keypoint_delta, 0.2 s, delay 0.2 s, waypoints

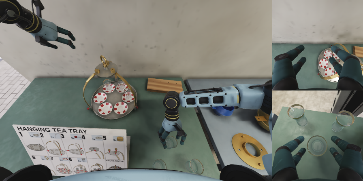R 176 548 108, 10 82 -57, -98 0 -18, 68, tips 19 -42 131, 19 42 131, -19 42 131, -19 -42 131. L -329 228 452, 0 76 65, 100 0 1, 68, tips 18 42 131, 19 -42 131, -19 -40 131, -19 41 132. Base. Head 0 52. Camera 637, 0 79 61, 100 0 0

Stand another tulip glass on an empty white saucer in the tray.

R503519487495500500504500502t500500500m500500500r500500500 L500500500496501500505500500t500500500i500500500m500499500r500500500 B500500500 E500502
